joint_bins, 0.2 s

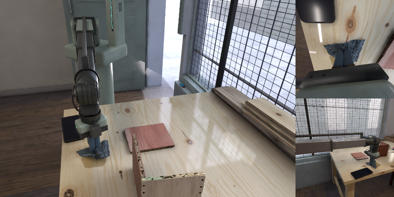R joints -43 90 240 240 0 -90 -20, 770 664 14, 0 0 -100, -88 47 0, 6. Camera 1225 1116 559, -77 -41 -49, -48 88 2

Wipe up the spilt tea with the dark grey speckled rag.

130 128 133 133 128 128 126 19
